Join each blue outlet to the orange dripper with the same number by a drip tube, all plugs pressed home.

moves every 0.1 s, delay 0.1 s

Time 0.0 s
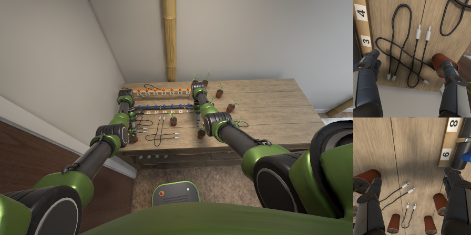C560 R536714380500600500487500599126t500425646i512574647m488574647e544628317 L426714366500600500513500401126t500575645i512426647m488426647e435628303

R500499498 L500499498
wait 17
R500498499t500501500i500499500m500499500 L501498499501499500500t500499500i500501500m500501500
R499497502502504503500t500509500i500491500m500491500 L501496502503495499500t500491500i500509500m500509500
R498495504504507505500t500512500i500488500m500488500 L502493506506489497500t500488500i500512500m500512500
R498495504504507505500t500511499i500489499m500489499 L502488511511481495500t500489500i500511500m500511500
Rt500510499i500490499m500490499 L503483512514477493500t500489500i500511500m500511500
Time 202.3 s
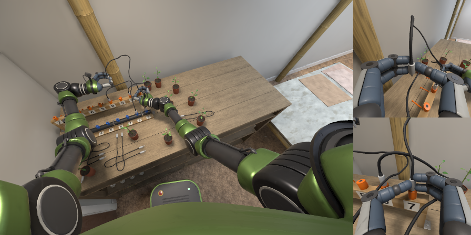C559 R435670407442507581581492558002t500491626i512510630m488511631e523635303 L401640407552515584584508446006t500511629i512489630m488489630e404624298

R501516497
Rt500513491i500487492m500485491
hold
hold
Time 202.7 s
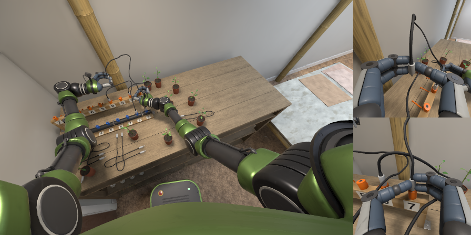C559 R435670407442507581581492558002t500491626i512510630m488511631e523635303 L401640407552515584584509446006t500511629i512489630m488489630e404623298

hold
R502510497
R502504498499500500500
R502499499
R502496499501500501500
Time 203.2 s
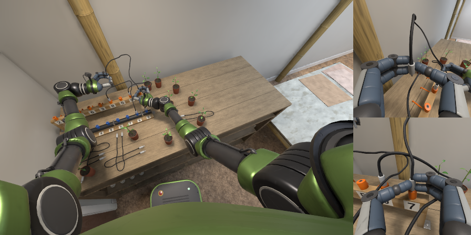C559 R436670407442507581581492558002t500491626i512510630m488511631e524636302 L401640407552515584584508446006t500511629i512489630m488489630e404623298

R502495499
hold
hold
hold
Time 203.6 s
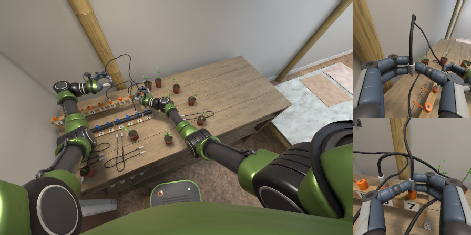C560 R437670406442507581581492558002t500491626i512510630m488510631e525637299 L401640406552515584584508446006t500511629i512489630m488489630e405624296

Ri500487492
R502496499500500500500t500508495i500492495m500491494
Rt500496500i500503499m500502498
Rt500487503i500511501m500510500
Rt500486504i500513502m500512501
Rt500488503m500510501
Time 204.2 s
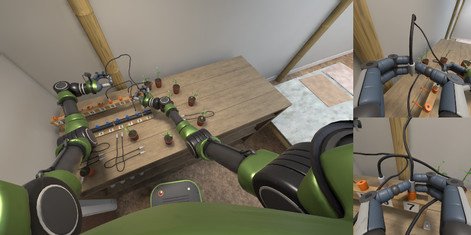C560 R437669406442506582581492558009t500487626i512512629m488513629e525637299 L401640406552515584584508446006t500511629i512489630m488489630e405624296

Rt500496501i500504500m500504500
Ri500501500 Lt500495498m500507496
hold
R501499498
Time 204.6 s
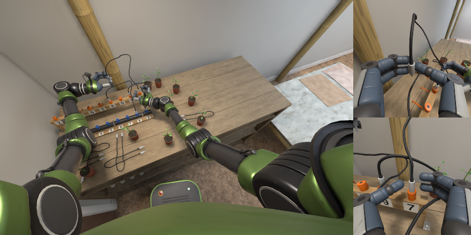C560 R437669406442506581581492558028t500477629i512521631m488522630e525637299 L401641406552515584584508446006t500512629i512489630m488489630e405624296

R502499497
R507497490
R514495481
R525491467
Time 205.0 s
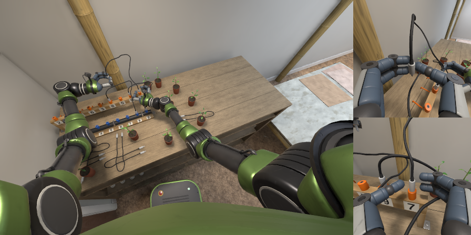C560 R437669405442507581581492558028t500477629i512522631m488522630e526638298 L401641406552515584584508446006t500512629i512489630m488489629e405624296

R532488457 L503498496
R529485460500499500500 L507497486501501501500
R522482472500498500500 L513497474503501501500
R513478484 L522499456505502502500
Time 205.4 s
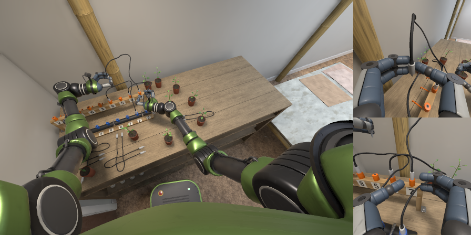C560 R446666392442507581581492558028t500477629i512522631m488522630e535648283 L402640405553515584584509446006t500512629i512489630m488489629e406625295

R508476491 L529503442506502502500
R505474492501500501500 L533515435t500494497
R505473493501501501500 L533530435501500501500t500492496i500507496
R504478493501502501500 L528548446497499500500t500491495i500508495m500508496
